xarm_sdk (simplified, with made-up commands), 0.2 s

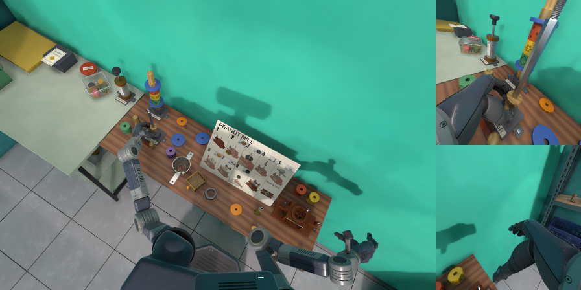R 472 -338 263, 58 10 -81, 42 -88 19, 96, tips 15 -12 123, 21 106 124, 4 106 125, -13 107 122, -28 104 102. L 503 655 74, 69 -30 -65, -40 -92 0, 23, tips 13 -28 124, 24 -66 125, 6 -65 125, -11 -43 56, -22 -42 51. Base. Camera 78 141 1245, 41 14 -90, 50 -86 9
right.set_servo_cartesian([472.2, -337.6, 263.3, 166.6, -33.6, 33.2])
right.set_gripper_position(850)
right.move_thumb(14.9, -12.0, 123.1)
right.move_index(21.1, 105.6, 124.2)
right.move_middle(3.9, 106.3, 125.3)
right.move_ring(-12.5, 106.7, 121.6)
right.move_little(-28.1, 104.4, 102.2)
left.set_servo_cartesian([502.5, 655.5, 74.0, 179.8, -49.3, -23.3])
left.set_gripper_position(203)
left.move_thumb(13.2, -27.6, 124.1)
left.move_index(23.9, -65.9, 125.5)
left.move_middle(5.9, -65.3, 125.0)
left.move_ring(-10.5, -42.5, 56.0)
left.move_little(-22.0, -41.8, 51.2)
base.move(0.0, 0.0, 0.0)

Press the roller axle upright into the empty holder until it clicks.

right.set_servo_cartesian([472.0, -337.9, 263.0, 166.7, -33.7, 33.1])
left.set_servo_cartesian([501.9, 655.5, 75.1, 179.8, -49.2, -23.4])
left.set_gripper_position(71)
left.move_thumb(14.7, -50.3, 117.1)
left.move_index(22.7, -56.0, 122.4)
left.move_middle(5.9, -55.8, 121.5)
left.move_ring(-10.7, -42.8, 55.7)
left.move_little(-21.3, -41.0, 51.8)
base.move(-0.1, 0.1, 0.0)
